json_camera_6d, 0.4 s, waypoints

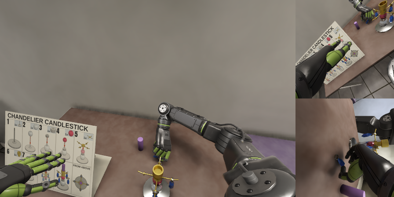R 44 270 673, -46 80 40, 30 56 -77, 15, tips 17 26 106, 17 69 108, 6 43 74, -10 40 66, -22 39 59. L -302 254 362, 0 81 58, -32 55 -77, 47, tips 69 -88 87, 34 -144 96, 6 -155 100, -23 -148 93, -49 -123 83. Base. Camera 624, 0 -82 -58
{"right": {"position": [0.044, 0.270, 0.673], "rotation": [0.839, 0.234, 0.492, 0.299, 0.557, -0.774], "gripper": 0.015, "thumb": [0.017, 0.026, 0.106], "index": [0.017, 0.069, 0.108], "middle": [0.006, 0.043, 0.074], "ring": [-0.010, 0.040, 0.066], "little": [-0.022, 0.039, 0.059]}, "left": {"position": [-0.302, 0.254, 0.362], "rotation": [0.946, 0.191, -0.263, -0.324, 0.552, -0.768], "gripper": 0.047, "thumb": [0.069, -0.088, 0.087], "index": [0.034, -0.144, 0.096], "middle": [0.006, -0.155, 0.100], "ring": [-0.023, -0.148, 0.093], "little": [-0.049, -0.123, 0.083]}, "base": [0.000, 0.000, 0.000]}

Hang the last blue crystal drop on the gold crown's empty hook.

{"right": {"position": [0.043, 0.283, 0.684], "rotation": [0.839, 0.233, 0.491, 0.298, 0.559, -0.774], "gripper": 0.016, "thumb": [0.017, 0.025, 0.107], "index": [0.017, 0.069, 0.108], "middle": [0.006, 0.043, 0.075], "ring": [-0.010, 0.040, 0.066], "little": [-0.021, 0.039, 0.060]}, "left": {"position": [-0.302, 0.254, 0.362], "rotation": [0.946, 0.190, -0.263, -0.325, 0.551, -0.769], "gripper": 0.047, "thumb": [0.069, -0.088, 0.087], "index": [0.034, -0.146, 0.094], "middle": [0.006, -0.157, 0.097], "ring": [-0.023, -0.148, 0.093], "little": [-0.049, -0.123, 0.082]}, "base": [0.000, 0.000, 0.000]}
